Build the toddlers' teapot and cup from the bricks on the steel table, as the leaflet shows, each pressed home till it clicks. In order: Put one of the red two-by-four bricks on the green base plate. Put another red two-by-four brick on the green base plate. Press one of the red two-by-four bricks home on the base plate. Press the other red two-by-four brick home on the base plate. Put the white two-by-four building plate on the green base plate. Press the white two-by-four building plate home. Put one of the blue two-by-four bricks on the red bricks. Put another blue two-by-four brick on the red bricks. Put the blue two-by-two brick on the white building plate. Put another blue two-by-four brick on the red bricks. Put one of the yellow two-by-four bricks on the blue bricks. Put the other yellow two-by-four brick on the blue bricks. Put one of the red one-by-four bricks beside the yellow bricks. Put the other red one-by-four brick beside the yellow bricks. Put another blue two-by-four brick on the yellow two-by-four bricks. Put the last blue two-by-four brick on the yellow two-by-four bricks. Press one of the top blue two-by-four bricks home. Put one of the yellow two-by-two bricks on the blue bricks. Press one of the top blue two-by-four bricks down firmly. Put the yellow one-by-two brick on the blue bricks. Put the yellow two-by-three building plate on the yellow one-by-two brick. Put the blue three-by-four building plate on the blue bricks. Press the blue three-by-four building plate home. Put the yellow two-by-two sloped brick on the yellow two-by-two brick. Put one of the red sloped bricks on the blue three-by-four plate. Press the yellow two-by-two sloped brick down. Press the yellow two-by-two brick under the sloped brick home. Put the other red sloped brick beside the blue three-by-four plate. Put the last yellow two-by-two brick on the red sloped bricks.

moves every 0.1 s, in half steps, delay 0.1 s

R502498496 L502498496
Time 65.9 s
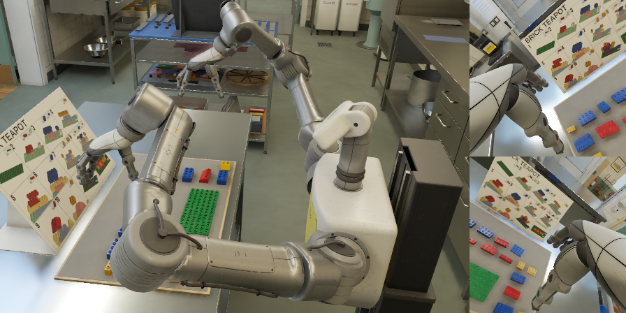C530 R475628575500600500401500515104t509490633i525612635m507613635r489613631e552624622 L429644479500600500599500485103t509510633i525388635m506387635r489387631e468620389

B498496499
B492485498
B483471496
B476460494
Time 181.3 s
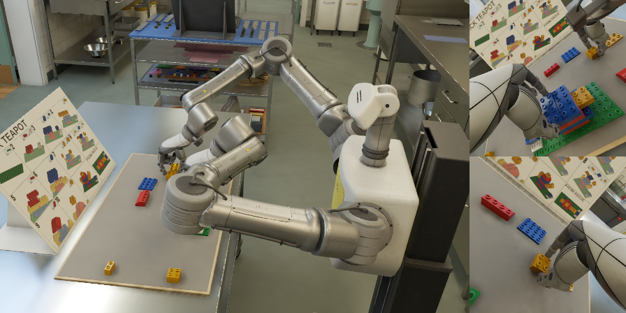C530 R450703582500600500400500508018t515527634i516574636m507547580r489544571e537612626 L476687535499600500599501488038t512487634i517414635m507452568r489454560e477637445

Rt500499500i500497499 L501524498t502466493
Rt501512497i502487496m500500498r500500498 Lt502467493
Rt502523493i503477493m500500496r500500497 Lt502467494i503532493
Rt503528491i504474491r500500497 Lt502468494
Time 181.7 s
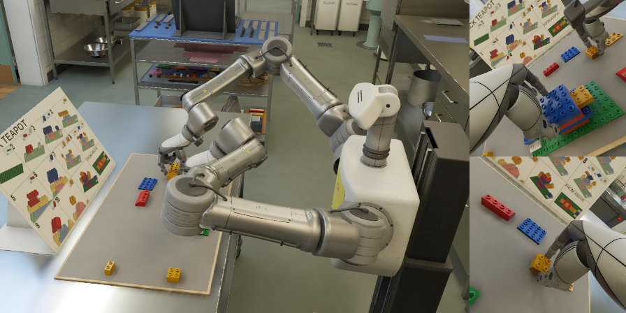C530 R450703582500600500400500508015t515527634i517571635m507547580r489544571e537612625 L476688535499600500599501488037t513487634i516414635m507452568r489454560e477638445

Rt502527491m500500497r500500497 L501518498t501477497i502522497
Rt502526492m500500497r500500497 L501508498t501493500i501507500
Rt502524493i504477492m500500497r500500497 L503500497t500501500i501500500
Rt502522494i503478493m500500497r500500497 L503498497500500500500i500499500
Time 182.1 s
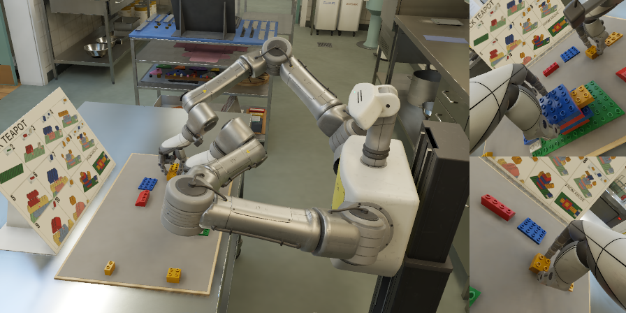C530 R450704582500600500400500508014t515529634i517570635m507547575r489544567e537613625 L476688535500600500599500488039t512488634i516413635m507452568r489454560e477638445

Rt502520494i503481494m500500497r500501497
Rt502519495i502482495m500500497r500501497 L501496498t500501500i500499500
Rt501517495i502484495m500500497 L501490498500500502500t499503500i500498500
Rt501516496m500500497r500501498 L500470500502500508500t499507500i500492500m500501504r500501504
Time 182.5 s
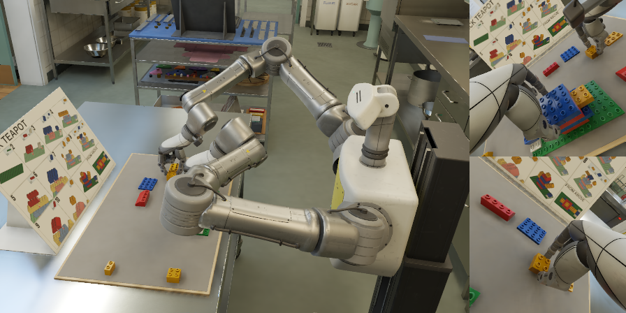C530 R450703582500600500400500508014t515529634i517570635m507547571r489545563e537612626 L476688535500600500599500488041t512489634i516411635m507452568r489454560e477638445

Rt501515496i502485495m500501498 L495452505504500516500t499509500i500490500m500500506r500501506e514448505
Rt501515497i502486496m500501498r500501499 L476446522504500524500t498510500i500489500m500500506r500501506e519434518
Rt501515496r500501499 L460450538503500530500t498510500i500490500m500500506r500501506e514456532
Rt502517496i502485496 L453470544502500528500t498509500i500490500m500501505r500501505e504490536
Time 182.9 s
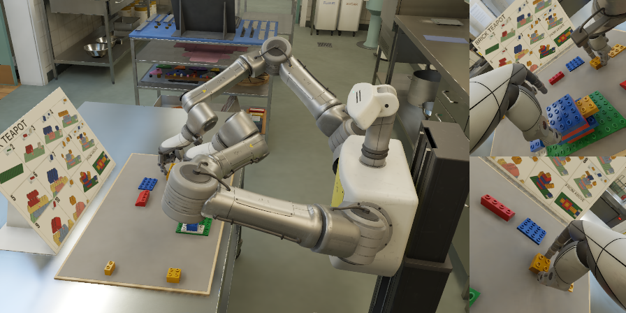C530 R450703582500600500400500508015t515528634i517571635m507548568r489546561e537612626 L473680537489599502599511488056t510499634i516400635m507452574r489455566e479628447

Rt502517496 L456492539504500524500t499508499i500492499m500501504r500501504e500508533
Rt501517495 L467508526504500518500i500495499
Rt501516496 L483514514503500514500
Rt501515496 L493510504m500500501
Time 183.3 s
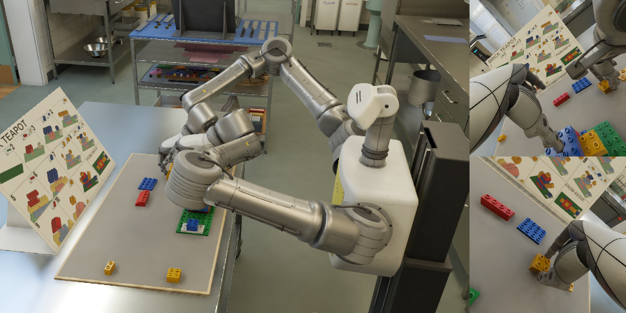C530 R450703582500600500400500508015t515528634i517571635m507548567r489546560e538612626 L464677545473596503596527488072t509510633i516388634m507453579r489456571e480627454

Rt501515496
Rt501515496
Rt501515496i502485496
Rt501515496 L504500499
Rt501515496 L502504501
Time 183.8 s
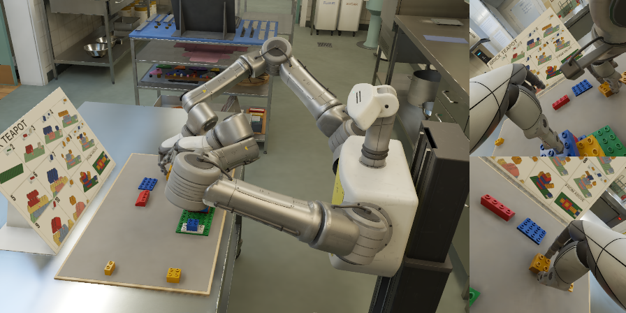C530 R450703582500600500400500508015t515529634i517571636m507548567r489546560e538612626 L462678546470595503595530489073t509510633i516388634m507453580r489456571e480629455

Rt501515496i502486496 L502510501
Rt501514497 L502518500
Rt501514497 L501522498
Rt501514496 L501524498
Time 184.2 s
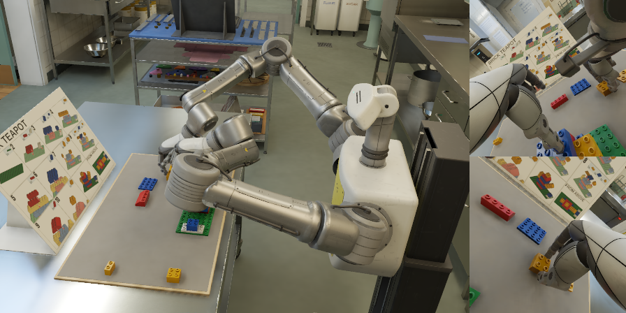C530 R450703582500600500400500508015t515529634i517571636m507548567r489546560e538612626 L462680546470595504595530489073t509510633i516388634m507453580r489456571e479630455

Rt501515496 L500528498
Rt501514496 L498528499
Rt502515496
Rt502515496i502485496
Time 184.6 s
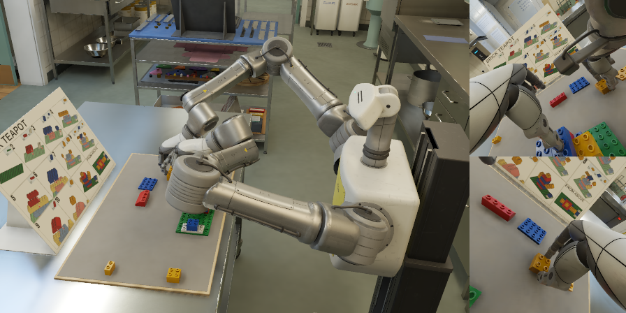C530 R450703581500600500400500508015t515529634i517571636m507548567r489546560e537613625 L463681546472596503595528488071t509508633i516388634m507453580r489456571e479631455

Rt502516496 Lt499503499
R500490498t502516496i502484495 L500520500t500497501i500502501
R503462495t502516496 L501500498501500504500t501493500i500505501
R506430490t502515496i502485495e520470497 L500478492500504502500t502490500i500508501e503484487
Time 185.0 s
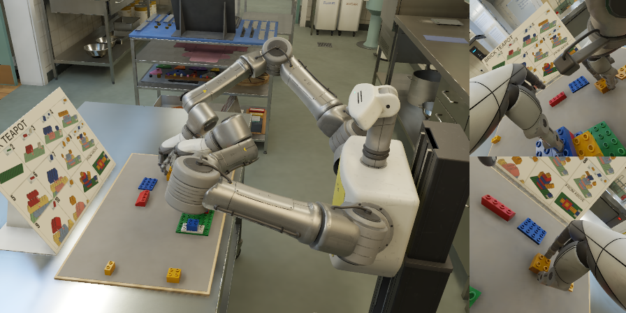C530 R450703581500600500400500508015t515529634i517571636m507548567r489546560e537613625 L463681546474596503596527488072t509509633i516388634m507453580r489456571e479631455

R515404476500502500500t501516496 L487470472499514504500t502487500i500509500e503480452
R522392454t501516496i502484496 L477472444497528505500t502490500i500510500
R532406425502502500500t502518495i503482495 L461484413495544503500t502490500i500510500
R537426405502502500500t502519494i503481494 L448492391492554500500t502490500i500510500
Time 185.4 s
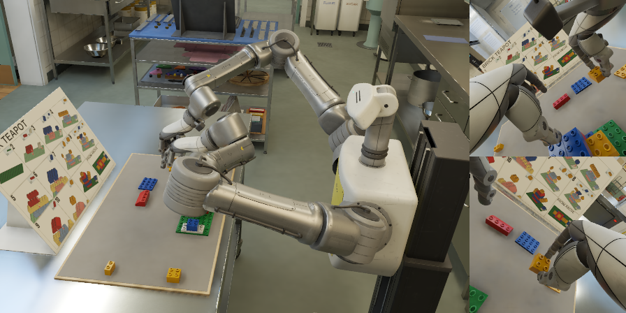C530 R452686577499600500400499508015t515529634i516571635m507548567r489546560e543605624 L460677541474596504594526478052t511496634i516400635m507453580r489456571e480628445

R545454393t502518495i503482494e489450445 L442500382491558498500t502489500i500510500e534520321
R550474388500502500500t502517496i502483495e483452436 L442498384491558498500t502490501i500510500e552512336
R551488385500504498500t502517496e475458428 L443496386491560496500t501491500i500511500e561504358
R551496385t502517495e470464423 L442498386490560494500t500498500i501504500e564494386
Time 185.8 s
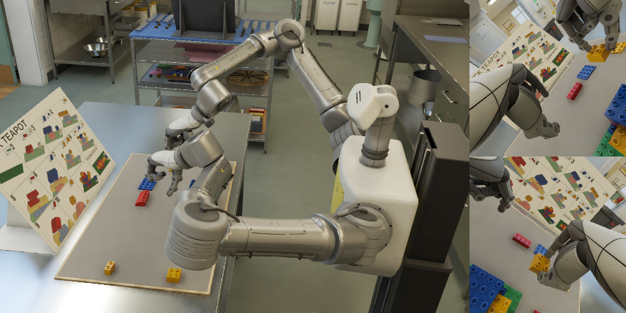C530 R461675556499600500401499510015t515529634i517571635m507548567r489546560e543594614 L449677519477597507577523441033t513483634i516414635m507453580r489456571e486631410

R550504388500502500500t502517495i502484495e469468419 L441496389490556494500t500488498i501514498m500500497r500500498
R547512394t502515496i502485496e470474417 L441496390492554494500t500503500i500502500m500499500r500500501
R540528417500502498500t501515496e468486423 L442500392492554492500t500501500m500500501r500500501
R529544440t501516496 L445506398490554492500t499503501i499496501r500500501
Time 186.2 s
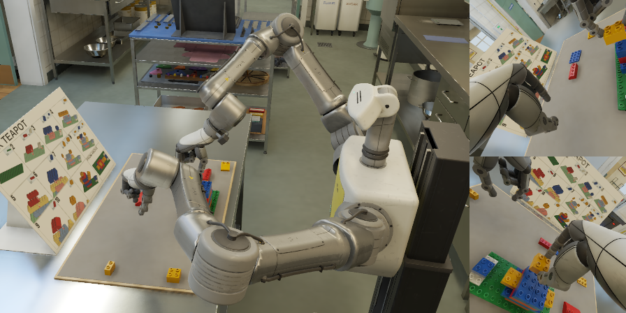C530 R471675533499600501401498512015t515529634i516571635m507548567r489546560e538586597 L437677495484598507547514413019t515474633i517425635m507453578r489456570e499628392

R517548465t501516496 L449526405488556491500
R507540486498500500500t501515496 L453548412487558489500
R504524499t501514497i502485496 L466564434489552488500
Rt501514497i502486496 L480572459489544490500
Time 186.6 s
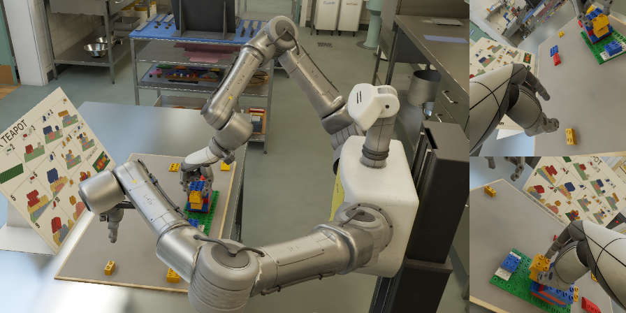C530 R475684523500600500401500513015t515529634i516571636m507548567r489546560e532587587 L426683474493600505510506401024t514478634i516421636m507453580r489456572e497635391

Rt501514496 L492562481490532492500
Rt501514496 L499546494492522494500
Rt501514496 L502524501
Rt501515496
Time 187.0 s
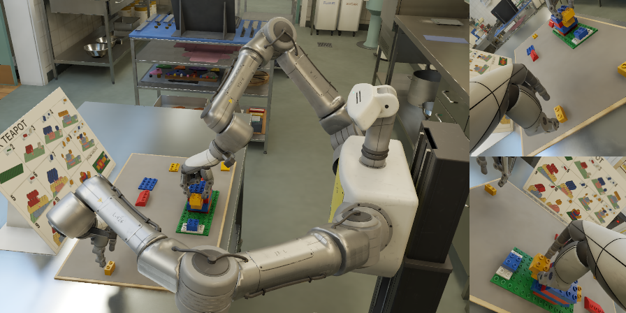C530 R475686524499600500401499513015t515529634i516571636m507548567r489546560e531587587 L423695468500600501485501401024t514477634i516421636m507453580r489456572e490644397

Rt501516496i502485495 L502498501498500500500
Rt501516496i502484495
Rt501517495
Rt502519495i503482495
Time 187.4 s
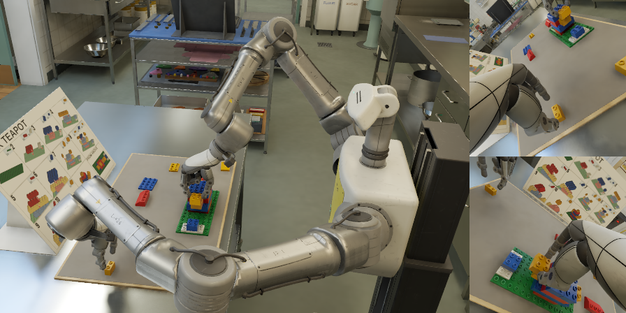C530 R475685524499600500401499513015t515529634i516571635m507548567r489546560e531587587 L423697468500600500484500401024t514477634i516421636m507453580r489456572e490645398

R503498503t502519495
Rt501519495 L503498503
R503498503t502518495
Rt501517496
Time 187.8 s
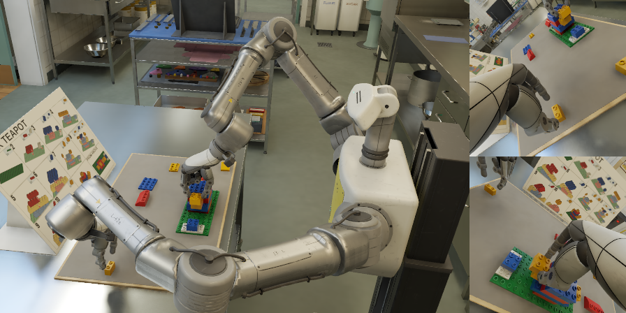C530 R475685524499600500401499513014t515529634i516571636m507548567r489546560e532587587 L423697468500600500484500401024t514477634i516421636m507453580r489456572e489645398

Rt501516496i502483495
R502500501t501516496i502484495
Rt501515496i502485496 L504504501
R500502502t501514496i502486496 L504518501
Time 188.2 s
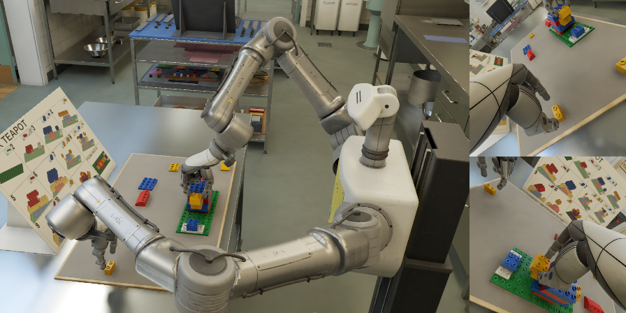C530 R475686524499600500401499513015t515529634i516571635m507548567r489546560e532587587 L423697468500600500484500401024t514477634i516421636m507453580r489456572e489645398

R500504502t501514496 L504530501
R500506502t501514496 L504530501e495508505
R502504501t501516496i503485496 L504520501e495506505
Rt501517495i503484495 L502506501
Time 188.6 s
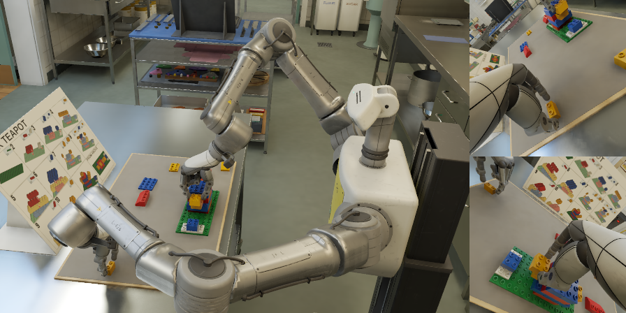C530 R475687524500600500401500513015t515528634i516571635m507548567r489546560e531587587 L423703468500600500484500401024t514477634i516421636m507453580r489456572e489646398

Rt501518495i502483495
Rt501519495i502482494
R502500501t501519495
R503502503t502526492i504475491m500500501 Lt501496500i500504500
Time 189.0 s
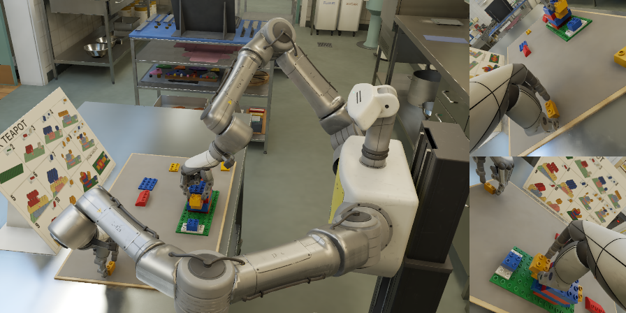C530 R475687524499600500401499513015t515529634i516571635m507548567r489546560e531587587 L423703468500600500484500401024t514477634i516421636m507453580r489456572e489647398

R503506503t503530490i505472489 Lt501494500i500506500
R502508501t503531489i506471488 Lt501494500i500506500
R502510501t502530490i505471489 Lt501495500i500506500
R502508501t503530489i500471488 Lt500496499i500505499
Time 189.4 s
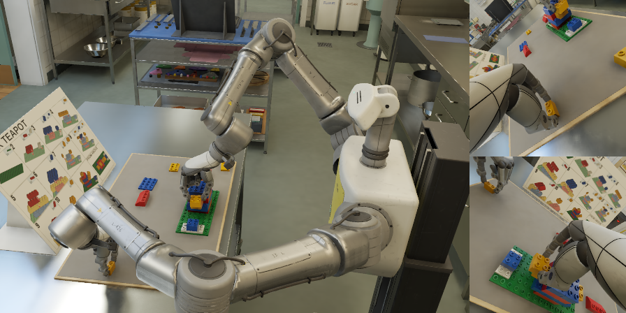C530 R475688524499600500401499513013t515529634i526569636m507548568r489546560e530588587 L423703468500600500484500401016t515472634i516426636m507453580r489456572e489647398

R502508500500498500500t503531488i496470487m500500499 Lt501486496i502515495m500500497r500500497
Rt504531489i504470488 Lt502477493i504523492
Rt504529490i503471489 Lt502478493i503521493m500500496r500500497
Rt504528490i505472489 Lt502476493i503522493m500500497r500500497
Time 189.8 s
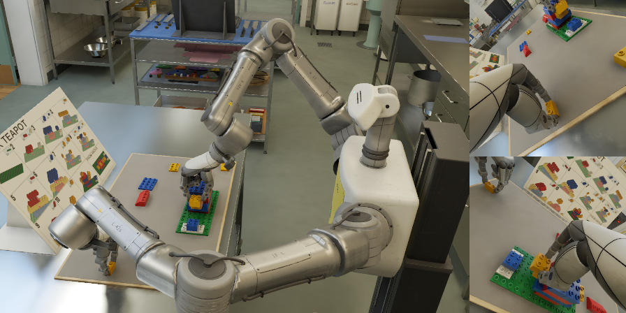C530 R475688524499600500401499512014t515529634i516570635m507548567r489546560e530588587 L423703468500600500484500401013t515471634i517429635m507453578r489456569e489647398

R503504503t502516496i503484496 Lt502477493m500500497r500500497
R503500503t500502500i499498500 Lt502477493m500500497r500500497
R502498501t500499500i499500500 Lt502479493i503521493m500500497r500499497
R502500501500500502500i499500500 Lt502480494i502520494m500500497r500499497
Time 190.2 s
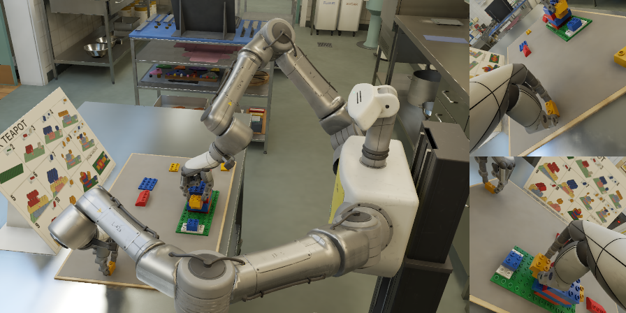C530 R475688524499600500401499512016t515528634i516572636m507548567r489546560e530588587 L423703468500600500484500401013t515471634i517429635m507453573r489456565e489647398

R502498501t500500499i500500499 L505482503500494500500t502481494i502519494m500500497r500499497
Rt500500499i500501499 L508448506500482500500t502481495m500500497r500499497
R501482506500506500500t500497500i500504500 L517418519500468500500t501482495i502519494m500499497
R501456512500518500500t499496500i500505500m500499506r500498505 L530402540498456500500t501482495i502518494r500499499e527434483
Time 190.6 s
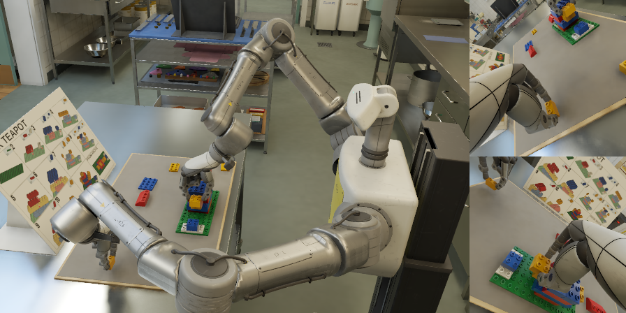C530 R475688524499600500401499512018t515526633i516573635m507548567r489546560e530588586 L424697469501600500493500400013t515470634i517428635m507453569r489455561e490645396

R494442534500534500500t499497501 L546406565498448500500t501482495i502518495m500499499r500499499
R482448570500546500500t500499501m500500506r500499507e526484514 L562426588500446502500t502483495i503517495
R469464598500554500500m500500507r500499506e520494522 L569454603502446501500t502483495
R464482611500556500500t500501500m500500506r500499505e508504525 L573476610502448500500t501484495
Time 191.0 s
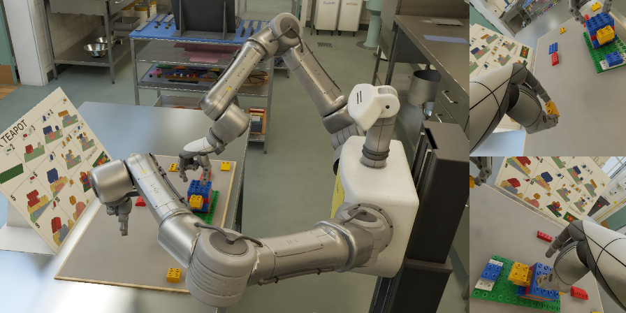C530 R472677534499600500408499538024t514523634i516578635m507547574r489544567e536584588 L434680484500600499530499405014t515471634i516428635m507452568r489454560e496630393

R463496615500558500500m500499504r500499503e497510523 L574490612500448500500t501484495i502516495
R464500617500558500500m500500502e492514520 L576496614500446500500t501483495i502517495
R464500617502558500500r500500501 L578498613500446502500t502481495i503519494e469476577
R463500615502558500500 L578498613500446502500t501479494i503520494e463482595
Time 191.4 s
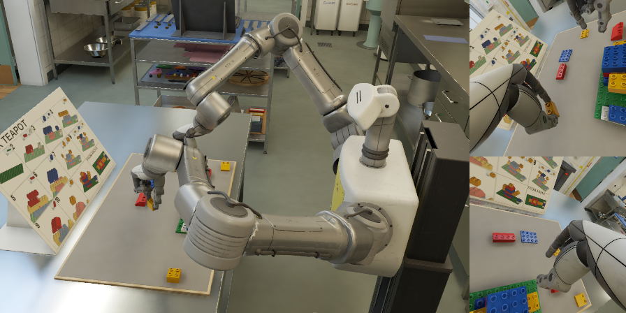C530 R463676557499600499431500572023t514523634i516578635m507547580r489543571e537585594 L449678507501600499564499423014t515471634i516429635m507452568r489454560e496619402

R463502615502558501500e475540533 L575500612502446501500t501479494e463476615
R465510615502558501500 L575500612502446500500t502480494e470468636
R467526613500556500500e462556530 L576500614500446500500t501480494e482466652
R468546602500556500500e453570525 L577498611500446500500t501481495i503519494e497466665
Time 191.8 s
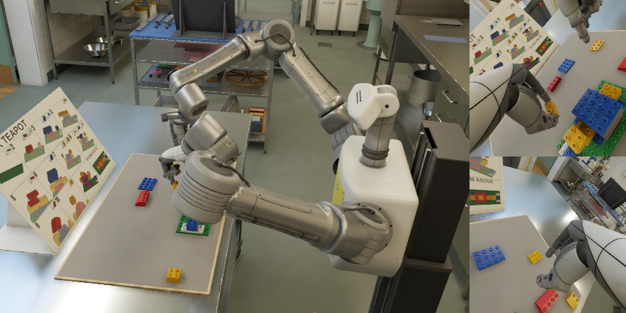C530 R455677581499600500466500594023t514523634i516578635m507547580r489543571e533592600 L464678530501600500588499453014t515471634i516429635m507452568r489454560e489613425

R474564584502554500500e446572515 L571504602500450500500t501481495e509472662
R484572553502546501500 L559514587500456500500t501481495
R492566527502536501500 L542526558500468500500t501481495
R497550507502524501500 L522534524500484502500t501482495i503518495
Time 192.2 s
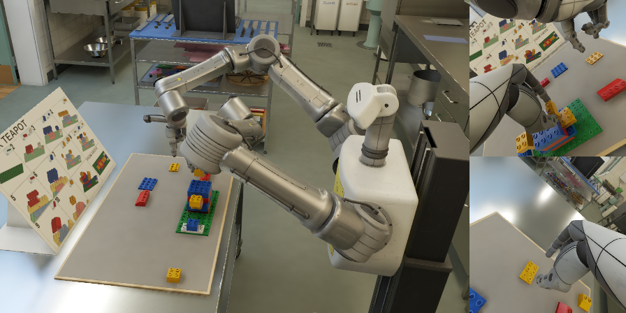C530 R450691597500600499502501600023t514523634i516578635m507547580r489543571e524605604 L477680551501600499599499485014t515471634i516429635m507452568r489454560e490607457

R500530500502514500500e477534497 L507530503t501482495
R501512496502506500500e486524501 L501516496t501483495i503517495
R501502498e494512501 Lt501483495
Lt501483495
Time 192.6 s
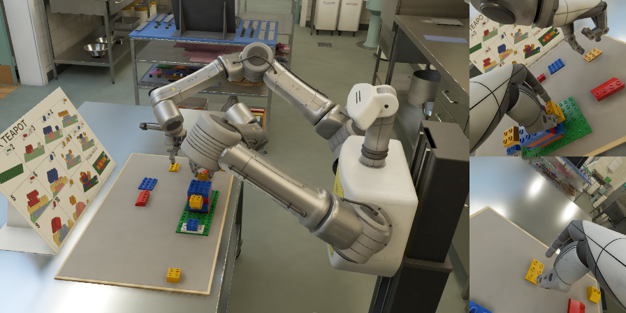C530 R450696597500600500511500599023t514523634i516578635m507547580r489543571e520611603 L478686552500600499599500489014t515471634i517429635m507452568r489454560e489610465

Lt500483495
Lt500483496
Lt500483495
R501496496 L501498494t500483495
R501496494 L501498494t501483495
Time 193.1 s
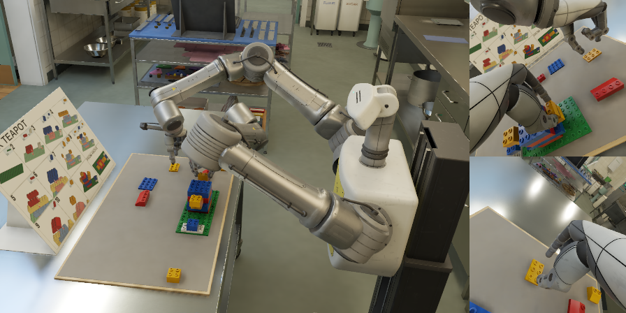C530 R450696597500600500511500599023t514523634i516578635m507547580r489543571e520611603 L478686553500600499599500489014t515471634i517429635m507452568r489454560e489610465

Lt500483495
Lt500483495
Lt500483495
Lt500483495
Rt500499500i500502501 Lt500483495
Rt499491501i500511502 Lt500483495
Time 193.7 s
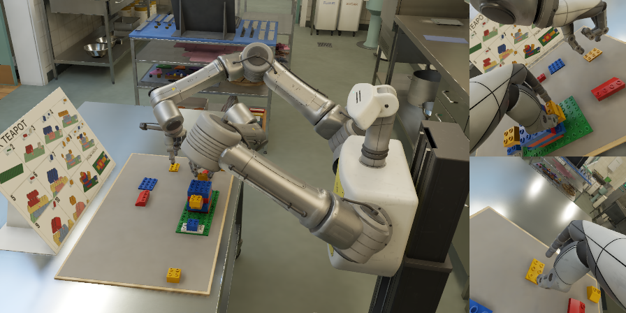C530 R450696597500600500511500599023t514523634i516578635m507547580r489543571e520611603 L478686552500600499599500489014t515471634i517429635m507452568r489454560e489610464

Rt497479502i500521502 Lt500483495
Rt495472499i500528498 Lt500483495
Rt497477497i501521496 Lt500483495
Rt498487497 Lt500483495
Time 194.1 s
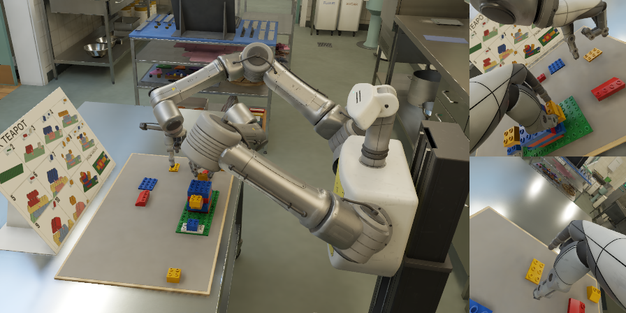C530 R450696597500600500511500599061t510499635i516605636m507547580r489543571e520611603 L478686552500600499599500489014t515471634i517429635m507452568r489454560e489610464

Ri500504499 Lt500483495
Lt500483495
Lt500483495
Rt501504501i500493502 Lt500483495
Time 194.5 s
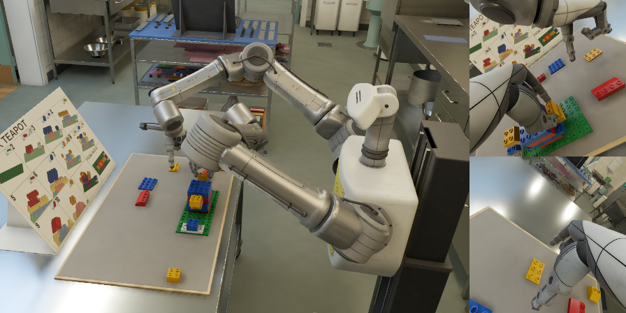C530 R450696597500600500511500599073t509490633i516612634m507547580r489543571e520611603 L478685552500600499599500489014t515471634i517429635m507452568r489454560e489610464

Rt501508501i500490501 L501500498t500483495
Rt502510501i500488501 L501502498t500483495
Rt502511500i500490500 L502504500t500483495
Rt502510499i500490497 L502506500t500483495
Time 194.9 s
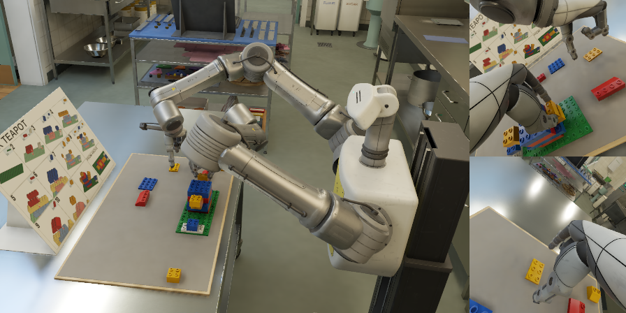C530 R450696597500600500511500599057t510500634i516600636m507547580r489543571e520611603 L478686552500600499599500489014t515471634i517429635m507452568r489454560e489610464

Rt502510496i500490493 Lt500483495
Rt502509492i500490490 Lt500483495
Rt502509490i500491491 Lt501482495
Rt502509492i500496495 Lt501482495
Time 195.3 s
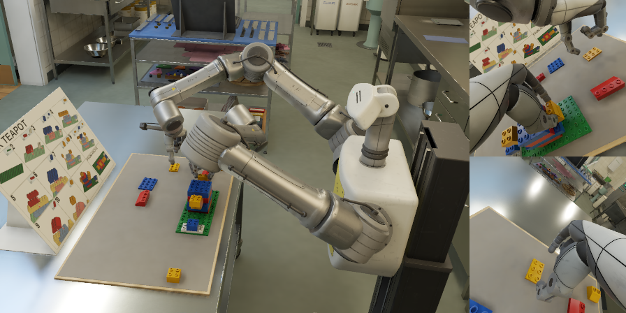C530 R450696597500600500511500599036t513514628i516585627m507547580r489543571e520611603 L478687552500600499599500489014t515471634i517429635m507452568r489454560e489610464

Rt501503496i500496498 Lt501482495
Rt500501499 Lt501482495
L501500498t501482495
Rt500502500 Lt501482495
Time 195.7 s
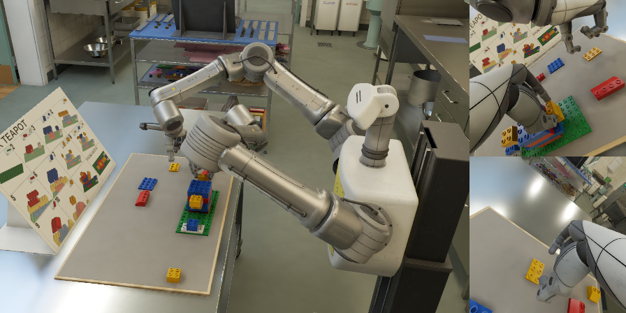C530 R450696597500600500511500599029t514518622i517580623m507547580r489543571e520611603 L478687552500600499599500489014t515471634i517429635m507452568r489454560e489610464

Rt500503500 Lt501482495
Rt500501501i500498500 Lt501482495
Rt500504500i501494499m500500498r500500498 Lt501482495
Rt500501499i500500501m499500500r499500500 Lt501482495
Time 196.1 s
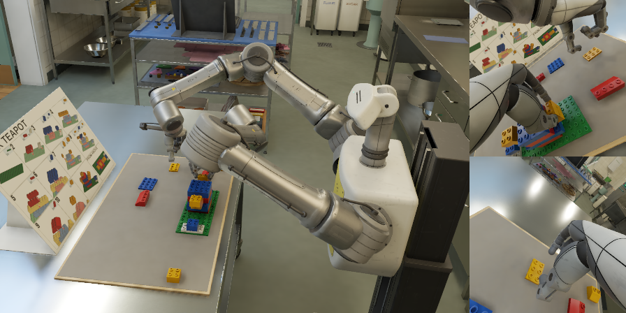C530 R450696597500600500511500599026t515520623i517578623m507547580r489543571e520611603 L478687552500600499599500489014t515471634i517429635m507452568r489454560e489610464

R501510498t500501499i500499500r500501500 L501502498t502474492i504525491r500500501
R501530498i499503501m500500501r500500501 L501506498t502471490i504528489
R501544498i500502500 L501510498t502470489i504529488
R501542498 L501510498t502470490i505529489
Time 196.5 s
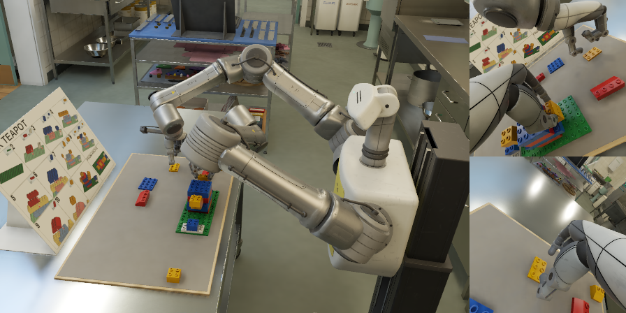C530 R450701597500600500511500599024t515522622i517578624m506547580r489544571e519612603 L478687552500600500599500489013t515470634i516429635m507452568r489454561e489611465

R501530498 L501508498t502470489r500500499
R501516498 Lt502471490
Lt502472490i505527490
Lt502473491i505526491
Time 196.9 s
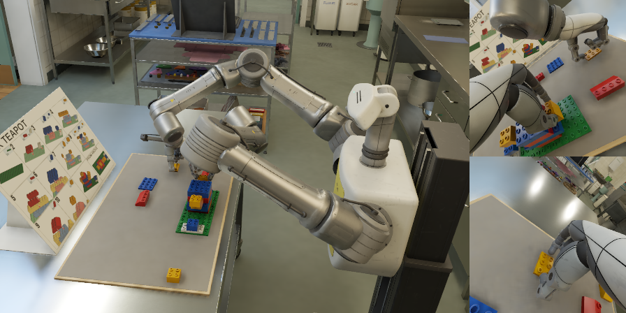C530 R450706597500600500511500599025t515522622i517579624m507547580r489543571e517616603 L478688552500600500599500489013t515470634i516429635m507452568r489454560e489611465

R501498498 Lt502473491
Lt501473491
Lt502473491
Rt500503500i500496500 Lt501486496i501514496
Rt501505500i501495500 L501500498t500499500i499500500
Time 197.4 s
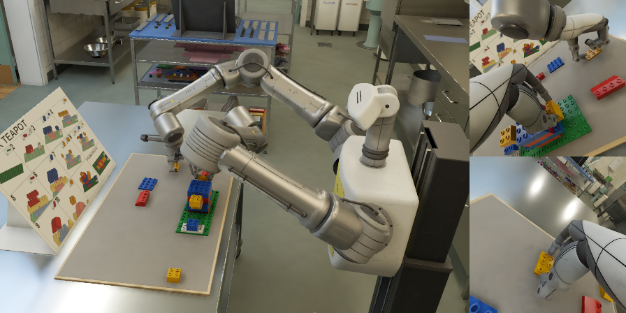C530 R450706596500600500511500599025t515522622i517579624m507547580r489543571e517616603 L478688552500600500599500489013t515470634i519429635m507452568r489454560e489611465

Ri501495500 L501498498t500501500i500499500
Rt501504500i501495500
Rt501504500i500495500 Lt500500499i501500500
Rt500499500i500498500 L503496497t500501500i500499500
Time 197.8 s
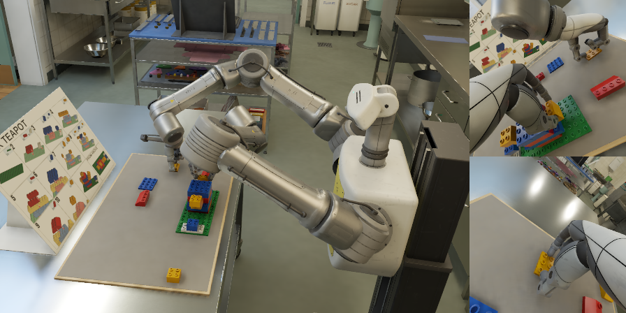C530 R450707597500600500511500599017t516527622i518573624m507547580r489543571e517616603 L478688552500600499599500489017t515473634i518427636m507452568r489454560e489611465

Rt500503499i500497498 L501478494t499504500i500496500
Rt500507498i501493497m500500497r500500497 L497450488i500496500
Rt501511497i502491496 L484428469m500501502r500501502e513464458
Rt501511498m500500496r500500497 L467424438i499499500m500501506r500501506e511464425
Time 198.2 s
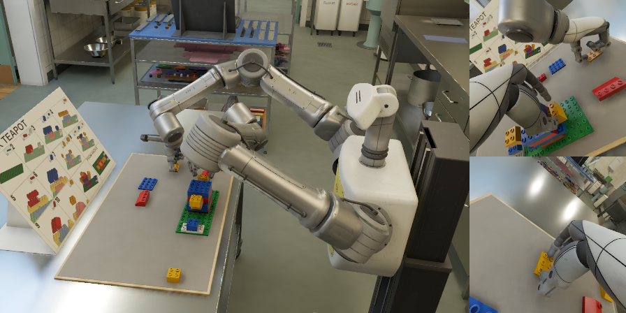C530 R450707597500600500511500599017t516526622i518572623m507547579r489543570e517616603 L478683551500600500599500489022t514476634i518424636m507452568r489454560e490609463

R503482495t500509498i501492497m500500497r500500497 L452440409i498500500m500502508r500501506
R503452493500502500500t500506499i500495498m500500497r500500497 L443466390m500501507r500501506
R510422481t500505499i500496499m500500497r500500497 L438486383m500500506r500501505
R520402464500502500500t500505499m500500497r500501497 L438496383m500499504r500501504e504520386
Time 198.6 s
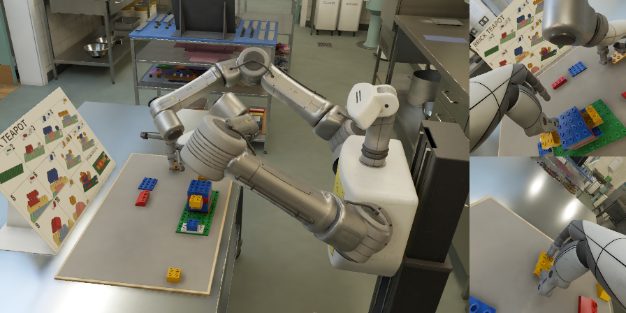C530 R450703596500600500511500599017t516527622i518573623m507547574r489543566e518614603 L469671535500600500599500489022t514477634i517423636m507454576r489455567e491604443

R535406440500502500500t500505499i501495499m500500497 L440498385r500501503e513518390
R547426419t500506499i501494498m500501497r500501498 L440498385
R554454405500502498500t500507498i501493497r500501498e506462457 L438498385
R558476396500504498500t500508498i501492497m500501498r500501498 L436500384
